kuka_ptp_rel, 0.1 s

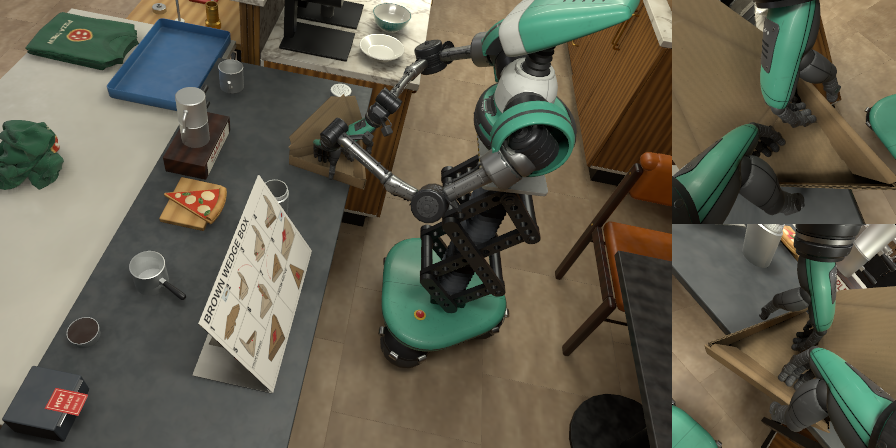R joints 55 31 -72 109 37 -84 60, 426 -22 907, -20 -3 -98, 96 17 -20, 32, tips 15 24 124, 21 70 125, 4 71 125, -12 70 122, -27 73 109. L joints 43 13 -34 78 51 -87 -46, 513 46 904, -2 16 -99, -20 97 16, 74, tips 15 -4 124, 21 -94 125, 4 -91 125, -12 -90 122, -28 -92 108. Torso joints 329. Base. Camera 482 1262 2096, -1 -64 -77, -99 -11 10

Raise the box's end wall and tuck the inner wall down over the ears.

R: PTP_REL {A1 0.01, A2 0.01, A3 0.20, A4 -0.53, A5 0.79, A6 0.33, A7 -0.72}
R: GRIP(27.7)
L: PTP_REL {A1 0.02, A2 -0.02, A3 0.00, A4 -0.06, A5 0.01, A6 0.01, A7 -0.03}
L: GRIP(76.8)
L: SET_middle({middle_x -0.3, middle_y 0.9, middle_z -0.7})
